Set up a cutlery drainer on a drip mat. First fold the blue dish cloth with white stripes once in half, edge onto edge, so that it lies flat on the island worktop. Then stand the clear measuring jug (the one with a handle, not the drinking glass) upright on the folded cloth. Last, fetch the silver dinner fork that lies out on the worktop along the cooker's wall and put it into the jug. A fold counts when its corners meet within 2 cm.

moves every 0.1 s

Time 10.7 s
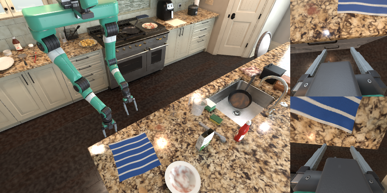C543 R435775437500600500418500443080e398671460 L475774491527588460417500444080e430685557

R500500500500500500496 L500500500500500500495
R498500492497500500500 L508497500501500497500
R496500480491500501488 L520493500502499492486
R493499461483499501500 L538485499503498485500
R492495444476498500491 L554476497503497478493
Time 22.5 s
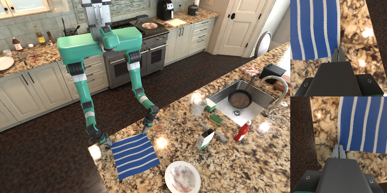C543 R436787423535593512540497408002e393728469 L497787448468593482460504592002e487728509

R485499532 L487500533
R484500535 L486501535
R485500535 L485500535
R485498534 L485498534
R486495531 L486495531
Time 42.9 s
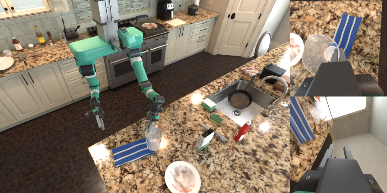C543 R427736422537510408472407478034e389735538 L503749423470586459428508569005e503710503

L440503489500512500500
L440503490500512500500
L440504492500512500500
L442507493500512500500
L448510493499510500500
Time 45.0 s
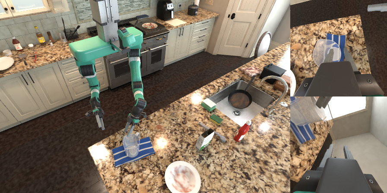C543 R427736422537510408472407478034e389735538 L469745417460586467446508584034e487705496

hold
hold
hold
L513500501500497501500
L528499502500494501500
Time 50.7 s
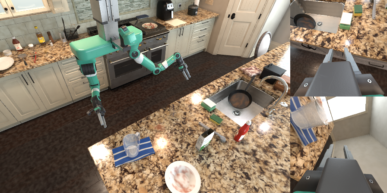C543 R431736428540510409473407477034e389735542 L609745580551577461439500420037e527723585

B478514520
B474516524
B471519527
B468521530
B464522533
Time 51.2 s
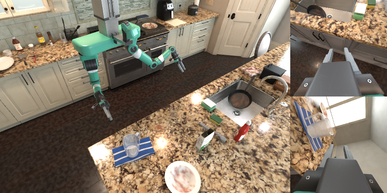C543 R440736446549510413475407475034e387735554 L602745614555576466447500415037e520723610

B461524537
B458526539
B455528542
B452529544
B449530547
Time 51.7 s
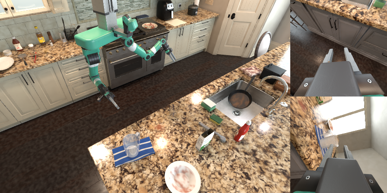C543 R449736475562510422479407471034e381735573 L584745667559577475461500408037e504723649

B447532549
B445533551
B443534552
B441535554
B440536555
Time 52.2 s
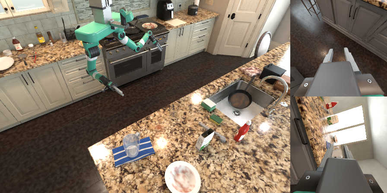C543 R455736513576510436485407468034e369735596 L549745728563576487480500402037e475723694

B438537557
B437537558
B436538559
B435538559
B435538560
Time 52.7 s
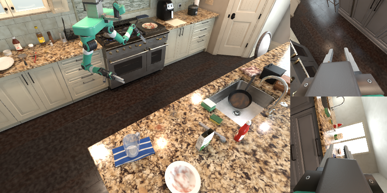C543 R453736557588510454493407465034e350735618 L498745787564576502502500400037e433723737

B434538560
B434539560
B435539560
B436538560
B436538559
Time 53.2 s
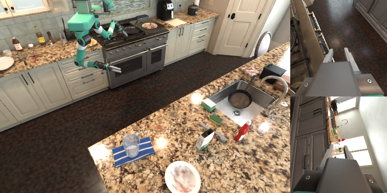C543 R440736600596510475501407464034e327735637 L432745834562576516524500403037e381723771

B436538558
B438537557
B439536556
B441535554
B443534552
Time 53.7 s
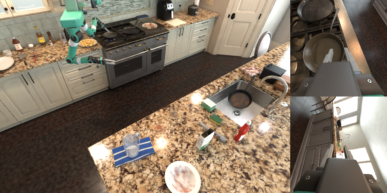C543 R420736637599510496508407465034e301735649 L363745864558577529544500410037e325723792

B445533551
B447532549
B449531547
B452529544
B455527542
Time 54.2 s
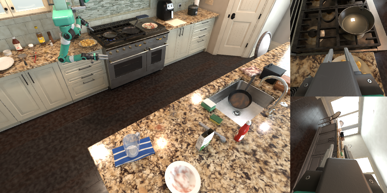C543 R397736664599510513514407467034e277735655 L301745878552576538559500420037e275723800

B458526540
B461524537
B464523533
B467521530
B470519528
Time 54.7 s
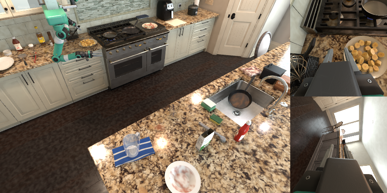C543 R378736681596510526518407469034e260735656 L255745880546576545569500428037e238723800

B474516525
B478514521
B481512517
B485510514
B489507511
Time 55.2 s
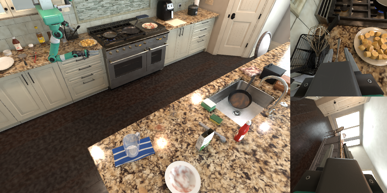C543 R367736689594510533520407471034e249735656 L230745879543577548574500433037e217723797

B493505507
B496503503
hold
hold
L501502501
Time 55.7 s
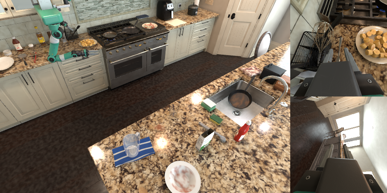C543 R365736690594510533521407471034e248735656 L227745879543577548575500434037e214723797

L502511505500499500500
L505523510499498500500
L508540514498496500500
L509553517498495501500
L509562514498495503500
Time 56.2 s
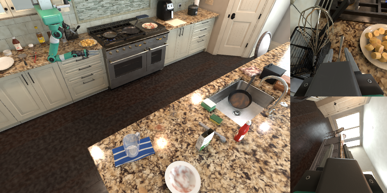C543 R365736690594510533521407471034e248735656 L230761885540578548578499437037e216724797

L509562509499495504500
L506545504
L502526501
L500510500
hold
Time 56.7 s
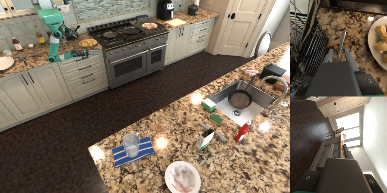C543 R365736690594510533521407471034e248735656 L232776886536579549580501440037e219725796

hold
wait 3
L499500500
L498500500
hold
hold
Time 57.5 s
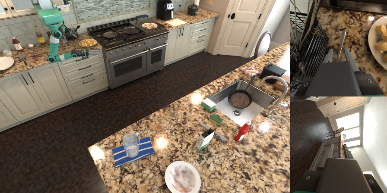C543 R365736690594510533521407471034e248735656 L232776886536579549580501440037e219725796

hold
L500514500499500500495
L500527499499500500491
L500532498
L500525498500499501500
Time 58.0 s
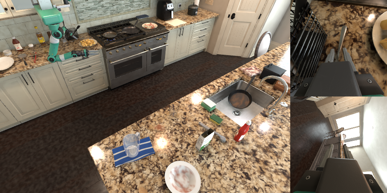C543 R365736690594510534521407471034e248735656 L232785886536580548580501440028e219724797

L500514499
L500506500
L500502500500500500500
L500500500500500500472
hold
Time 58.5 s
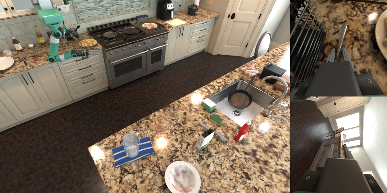C543 R365736690594510533521407471034e248735656 L232787886535580549580501440017e219724797

L500500500
hold
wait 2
L501491501
L501480501
L501466498500501499500
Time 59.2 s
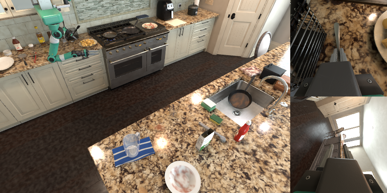C543 R365736690594510533521407471034e248735656 L232784886535580549580501441008e219724797

L500457492
L499453481
L499454470500500498500
L500458458
L501461451500502500500
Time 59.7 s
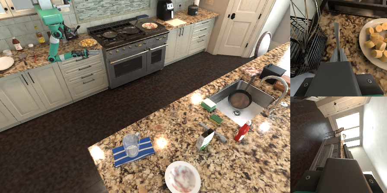C543 R365736690594510533521407471034e248735656 L231764876536579549580500440008e219731789

L508465447501509504500
L516470450503516507500
L526481468505525510500
L533492489506531511500
L537498504507534511500
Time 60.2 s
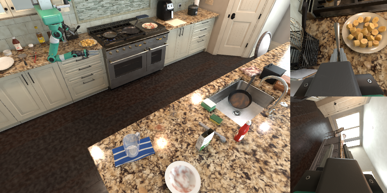C543 R365736689594510533521407471034e248735656 L239753859539581544561513422008e222735782

L538499508508535511500
L538499506509535511500
L538498505510535510500
L538498504510534509500
L539497503510534509500
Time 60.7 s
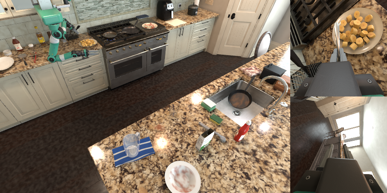C543 R365736690594510533521407471034e248735656 L257752861546583531507531405008e227730791

L539497502511535508500
L540496500511535508500
L539495499511535507500
L539494497512535507500
L539494496512535506500
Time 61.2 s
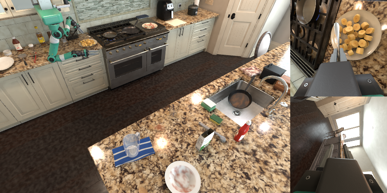C543 R365736690594510533521407471034e248735656 L275751861549585518453544423008e235724798

L539494494512535505500
L539493493512534505500
L539492492512535504500
L539491490512535504500
L538491489512535503500
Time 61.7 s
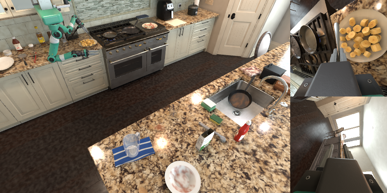C543 R365736690594510533521407471034e248735656 L293748858550587507418549470008e245716802

L538490487512535503500
L537490486512535502500
L537489485512535502500
L536488484512535501500
L535487482512535501500
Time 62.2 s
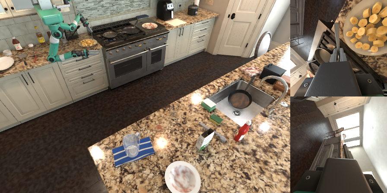C543 R365736690594510533521407471034e248735656 L310743851547588496415546527008e256708804

L534487481512535500500
L534487479512535500500
L532487479511534499500
L527489481509529499500
L519491485507522499500
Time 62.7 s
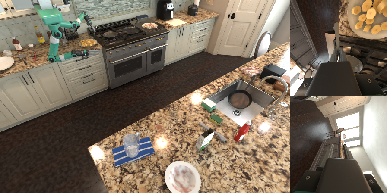C543 R365736690594510533521407471034e248735656 L325737842542590488443537574008e266699803

L511495491504513499500
hold
hold
hold
hold
B502499498
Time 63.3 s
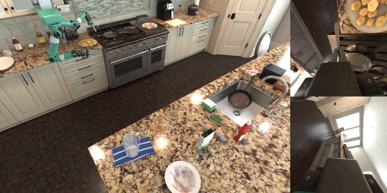C543 R365736690594510533521407471034e248735656 L328736840542590486452534581008e268698803

B505496493
L501499500 B508493487
B512490482
B515487477
B519484472
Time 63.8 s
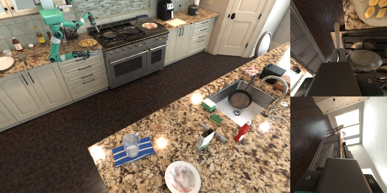C543 R370736683595510529519407470034e251735656 L341736835541590484457534583008e280698802

B522481466
B525479462
B528476457
B531473453
B533471448
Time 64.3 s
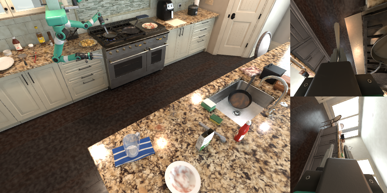C543 R384736664598510514514407467034e262735654 L378736818538590478470534589008e312698794

B536468444
B538465440
B541463436
B543461433
B545460430
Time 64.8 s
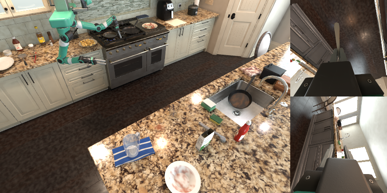C543 R399736630599510491507407465034e279735649 L428736782532590470491534593008e359698773

B546458427
B548455424
B550453421
B551453419
L500500500 B552452417
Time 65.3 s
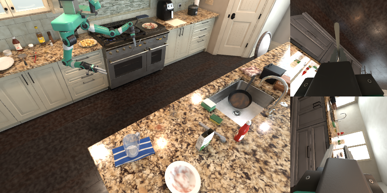C543 R407736584592510463496407465034e296735636 L478736721522590462518534592008e409697733

B553451416
B553450415
B554449414
B554448413
B555448413
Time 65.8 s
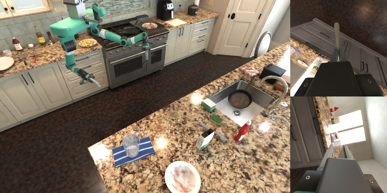C543 R399736533576510436485407468034e311735617 L510736640509590457546534582008e448697673

B555449413
B554449413
B553450414
L499500500500500500500 B553450416
B553451417
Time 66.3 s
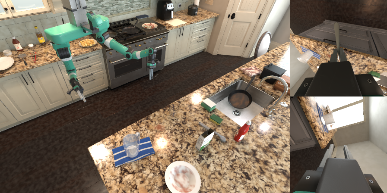C543 R375736486552510415476407474034e319735595 L515736553495590457570534563008e467697603

L500500500 B552452418
B550454420
B548455423
B547456425
B546458428
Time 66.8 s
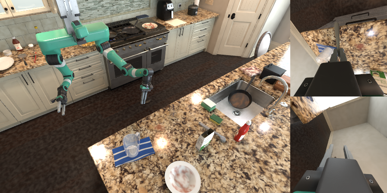C543 R341736452524510404469407482034e319735573 L494736475482590460585534539008e463697537

B544460431
B542462435
B539465438
B537467442
L500500501 B535469446
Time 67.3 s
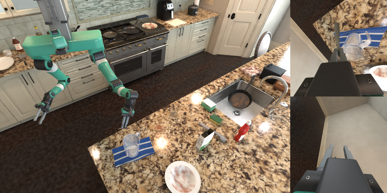C543 R307736433500510401466407490034e315735555 L461736418473590466592534518008e446697486

B532472450
B529475455
B526478460
B524480464
B520483469
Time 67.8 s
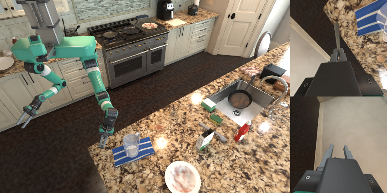C543 R282736425484510402465407496034e310735544 L431736385468590471594534502008e428697455

B517486474
B514489480
B510491485
B507494490
B503497495
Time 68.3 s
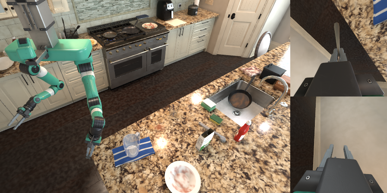C543 R270736423477510403464407499034e307735540 L416736372466590473594534496008e418697442

hold
hold
hold
hold
L510495501499500499500
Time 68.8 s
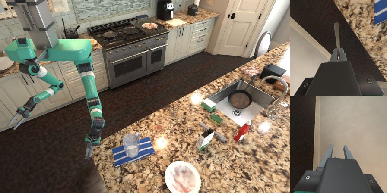C543 R270736423477510403464407499034e306735540 L416736372466590473594534495008e418697442

L522490502498501499500
L538483505496502498500
L548479508495502497500
L554477511494502495500
L556478514495502495500
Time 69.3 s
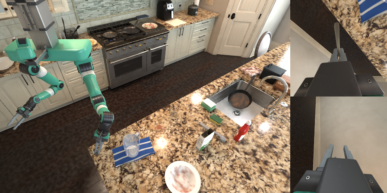C543 R270736423477510403464407499034e306735540 L433729374468589468595530491008e427693444

L557479516495501494500
L557481519495501494500
L556484521495501494500
L555487524496501493500
L555490526497500493500
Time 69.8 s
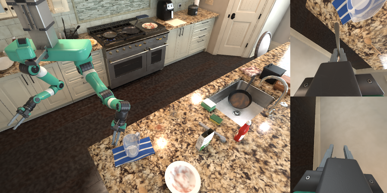C543 R270736423477510403464407499034e306735540 L459720383476589462597521487008e439687450

L553494527497500493500
L547503526498500494500
L538514523499500494500
L524530516
L511542510
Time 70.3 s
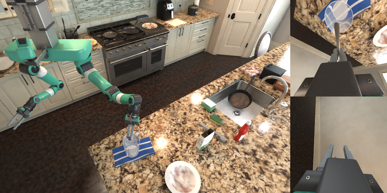C543 R270736423477510403464407499034e306735540 L478724394484590459598511486008e447687458

L503549507501500499500
L499550507502500500500
L499547508
L499544508502499500500
L499540509
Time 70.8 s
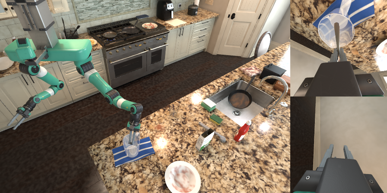C543 R270736423477510403464407499034e306735540 L479746397484591461598512487008e445698461

L499537508502500500500
L499532507
L500526505
L500518503
L500512501
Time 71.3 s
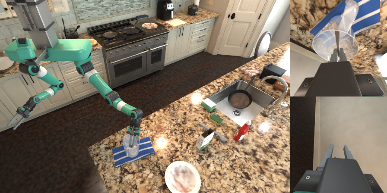C543 R270736423477510403464407499034e306735540 L478760400484591463598512487008e444703463

L500506500
hold
hold
hold
L500501501501500499514
L500501502
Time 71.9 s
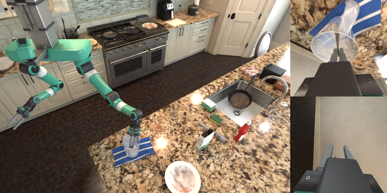C543 R270736423477510403464407499034e306735540 L478761401485592463599511487012e444703463

L501496503
L502487504
L505473509
L507461514499500501500
L509453514494498501500
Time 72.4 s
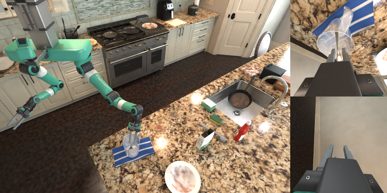C543 R270736423477510403464407499034e306735540 L480751404485591463599511487022e444704464

L509449511489497502504
L508451508485497503500
L507454506482497503507
L505455506481498503500
L502456508481499503500
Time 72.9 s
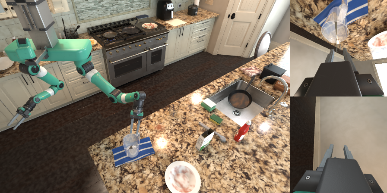C543 R270736423477510403464407499034e306735540 L484729408484579440599512489029e449706472

L500461508483500502500
L499470508487500501500
L498483505492501501500
hold
hold
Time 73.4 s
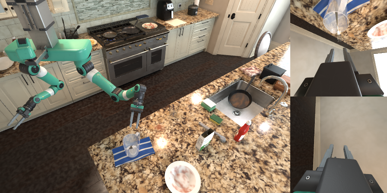C543 R270736423477510403464407499034e306735540 L483719411483569429599511487029e450708478

L500500500500500500500
L500500500
hold
hold
hold
